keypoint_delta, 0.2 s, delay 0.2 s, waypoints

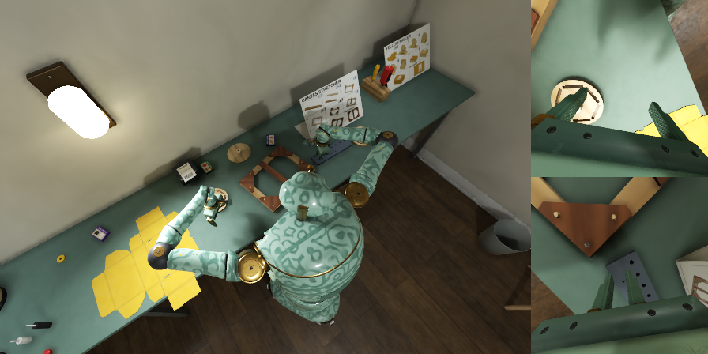R 205 1152 810, -3 100 2, -28 -3 96, 22. L -334 1101 451, 1 100 0, -25 0 -97, 108. Base. Camera 1999, -8 86 51, 100 9 0

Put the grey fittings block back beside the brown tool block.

R513502527516499501499501494 L501500501500500498498501499 B500500500
